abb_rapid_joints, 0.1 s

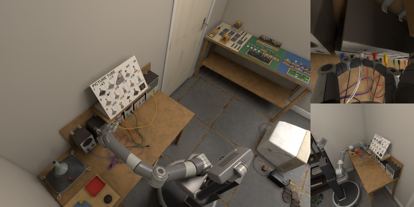R joints -68 64 -79 70 22 63 74, 779 268 135, 58 -30 -75, 0 -93 37, 4, tips 0 -17 159, 30 126 155, 0 10 161, -30 120 161. Torso joints 532. Camera 117 593 1460, 33 -49 -81, -77 -63 7
MoveAbsJ [-68.2,64.1,-79.0,70.1,22.1,63.4,74.1], vmax, fine, tool0;
g_MoveTo 3.7;
Set_thumb [0.0,-16.9,158.7];
Set_index [30.3,126.2,155.3];
Set_middle [0.0,10.1,160.7];
Set_ring [-30.3,120.0,161.2];
Set_torso [531.7];

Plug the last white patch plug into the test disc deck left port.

MoveAbsJ [-67.4,64.4,-78.8,69.2,22.2,63.3,74.1], vmax, fine, tool0;
g_MoveTo 0.0;
Set_thumb [0.0,-0.3,148.1];
Set_index [30.3,125.4,155.5];
Set_middle [0.0,-15.0,143.3];
Set_ring [-30.3,120.6,160.9];
